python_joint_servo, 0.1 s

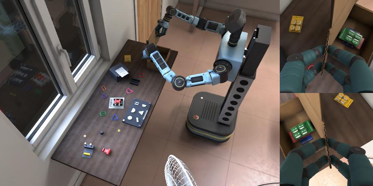R joints 68 28 -39 74 74 -90 61, 628 -137 167, 28 50 -82, 88 -48 1, 0, tips 19 -7 131, 19 7 131, -19 11 130, -19 -3 129. L joints 75 34 -53 76 -96 81 -115, 625 127 167, 29 -49 -82, -87 -50 -1, 0, tips 18 7 130, 19 -7 130, -19 -12 130, -19 2 129. Torso joints 507. Base. Camera 153 1381 1439, 24 -56 -79, -93 -37 -2
right.servo_j([1.190, 0.491, -0.675, 1.287, 1.292, -1.563, 1.060])
right.gripper.move(0.000)
right.move_thumb(0.019, -0.007, 0.131)
right.move_index(0.019, 0.007, 0.131)
right.move_middle(-0.019, 0.011, 0.130)
right.move_ring(-0.019, -0.003, 0.129)
left.servo_j([1.312, 0.592, -0.933, 1.323, -1.676, 1.420, -1.999])
left.gripper.move(0.000)
left.move_thumb(0.018, 0.007, 0.130)
left.move_index(0.019, -0.007, 0.130)
left.move_middle(-0.019, -0.012, 0.130)
left.move_ring(-0.019, 0.002, 0.129)
torso.move(0.507)
base.move(0.000, 0.000, 0.000)

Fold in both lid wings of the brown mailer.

right.servo_j([1.110, 0.547, -0.693, 1.549, 1.124, -1.506, 1.497])
right.move_thumb(0.019, 0.005, 0.125)
right.move_index(0.019, -0.012, 0.120)
right.move_middle(-0.019, -0.004, 0.123)
right.move_ring(-0.019, 0.009, 0.122)
left.servo_j([1.265, 0.650, -0.950, 1.573, -1.882, 1.367, -1.526])
left.move_thumb(0.019, -0.004, 0.125)
left.move_index(0.019, 0.010, 0.122)
left.move_middle(-0.019, 0.005, 0.122)
left.move_ring(-0.019, -0.012, 0.121)
